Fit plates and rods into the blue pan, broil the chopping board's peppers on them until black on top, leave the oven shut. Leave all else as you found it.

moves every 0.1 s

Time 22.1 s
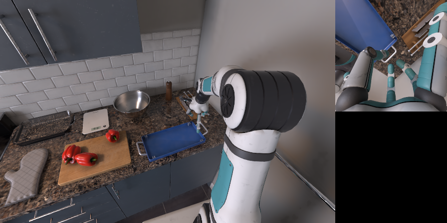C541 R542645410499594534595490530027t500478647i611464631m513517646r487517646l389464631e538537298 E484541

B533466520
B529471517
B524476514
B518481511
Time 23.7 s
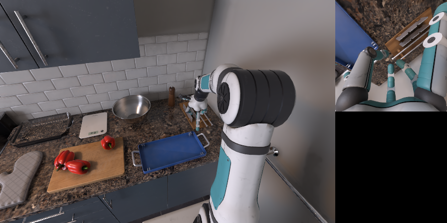C541 R541645416501595531595489530027t500478647i611464631m513517646r487517646l389464631e538540306 E484541

R495504551491502495500
R495504550491502494500
R496503544492501495500
R497502541493501496500
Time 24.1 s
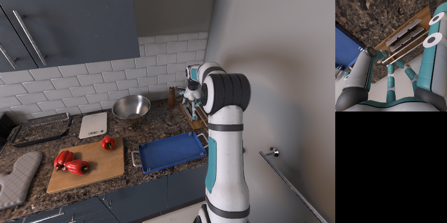C541 R540647436510598517595486529027t500478647i611464631m513517646r487517646l389464631e536554328 E484541

R497505536494502496500
R497509530495501497500
R497512526496501497500
R498513525497501497500
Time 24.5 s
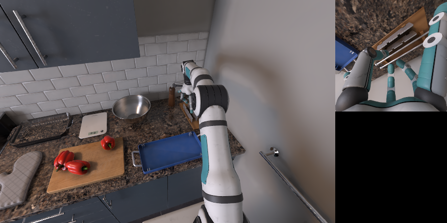C541 R538651449515599507595484528027t500478647i611464631m513517646r487517646l389464631e534573344 E484541

R498525517498501498500
R500541507
R501541500
R501530499
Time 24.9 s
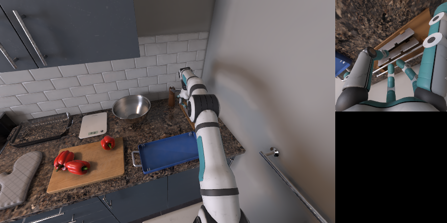C542 R538666454517598505595483528027t500478647i611464631m513517646r487517646l389464631e533585350 E484541

R500515499
R500506499
hold
hold
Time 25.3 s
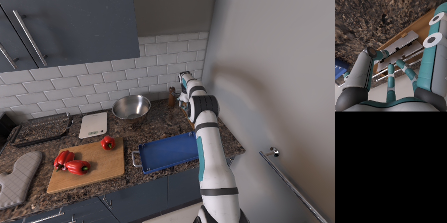C541 R538670454517598505594483528027t500478647i611464631m513517646r487517646l389464631e533587351 E484541

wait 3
R500503498t500502500m499499501r501499501
R500509498499499500500t500505500m498497501r502497501
R500512499t500505500
R500512499500500500500t500505500m497495500r503495500
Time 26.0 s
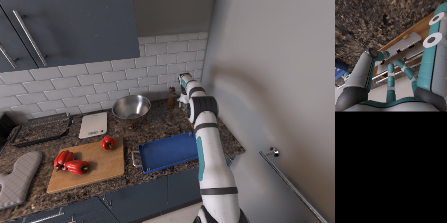C541 R538674454517599504594483529022t500482647i611464631m512516647r488516647l389464631e533589352 E484541

R500511499t500505500m496495499r504495499
R501510499t500505500m496495499r504495499
R501506499t500505500m496495500r504495500
Rt500505500m497496500r503496500
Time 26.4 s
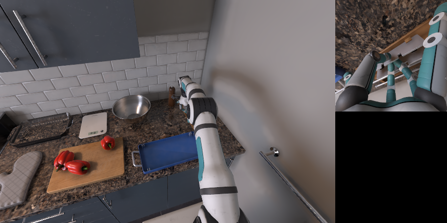C541 R538678454517598505594483528009t500487647i611464631m508510647r492510647l389464631e533590352 E484541

Rt500505500m497496500r503496500
Rt500505500m496494501r504494501
Rt500501500m495495502r505494502
Rt500504497i501500499m496496496r504496496l499500499
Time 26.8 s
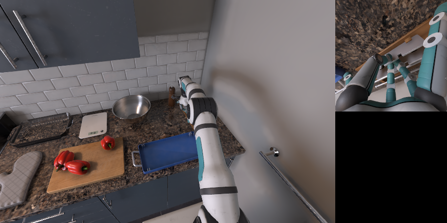C541 R538678454517598505594483528004t500491648i611464631m507508651r493508651l389464631e533590352 E484541

Rt500508494i498501501m494493492r506493492l502501501
Rt500512492i495502504m493491489r507491489l505502504
Ri493502505m493492492r507492492l507502505
Rt500510494i495501504l505501504
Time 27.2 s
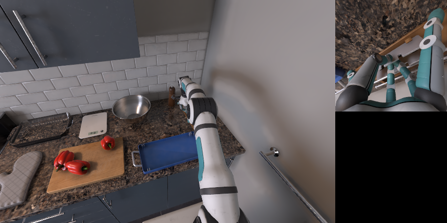C541 R538679454517599505594483528002t500492646i604467637m506507647r494507647l396467637e533590352 E484541

Rt500509495i497501502l503501502
hold
hold
Ri497501502l503501502
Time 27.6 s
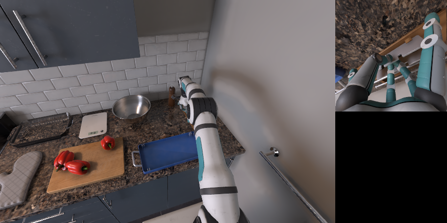C541 R538678454517599505594483528002t500492646i600468640m506507647r494507647l400468640e533590352 E484541

R501498498i495501503l504501503
hold
hold
R500498499i498501501l498499499
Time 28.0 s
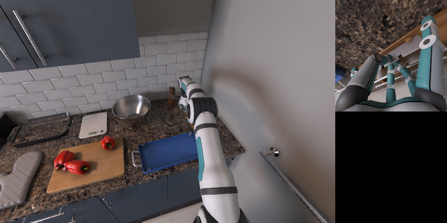C541 R538678454517599505594483528002t500492646i596469642m506507647r494507647l403469642e533590352 E484541

R500492499
R500483499
R501469499i498501501
R501455499
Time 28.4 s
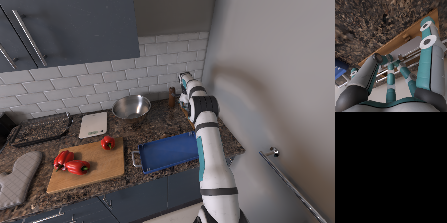C542 R538669454517598505594483528002t500492646i594470643m506507647r494507647l403468642e533587351 E484541

R499446497500498500500
R496444492500494500500i498501501
R491457486499488500500
R486481479499481501500
